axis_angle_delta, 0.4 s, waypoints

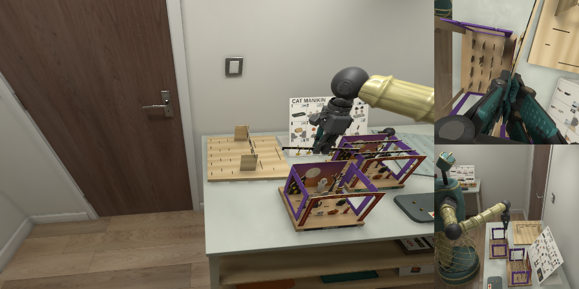R 591 -456 249, 1 0 -100, 98 -20 1, 2. Base. Camera 135 -15 673, 78 -13 -61, -16 -99 0

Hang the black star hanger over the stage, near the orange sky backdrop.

position: -3.6 -2.9 -4.4; rotation: -0.04 0.09 1.00 6.9; gripper: 0.0
base: 0.0 0.0 0.0
